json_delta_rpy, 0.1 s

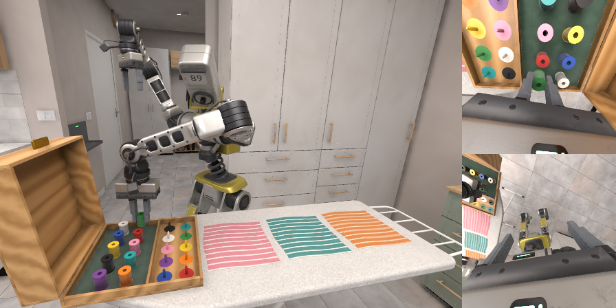R 316 -129 1338, 0 0 -100, 0 -100 0, 110. L 461 172 950, 0 -1 -100, 70 -72 1, 24. Base. Camera 708 748 1310, -72 -64 -26, -67 74 2

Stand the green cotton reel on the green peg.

{"left": {"position": {"x": -2.2, "y": 2.5, "z": 4.7}, "rotation": {"roll": 0.0, "pitch": -0.1, "yaw": -1.8}, "grip": 0.18}}
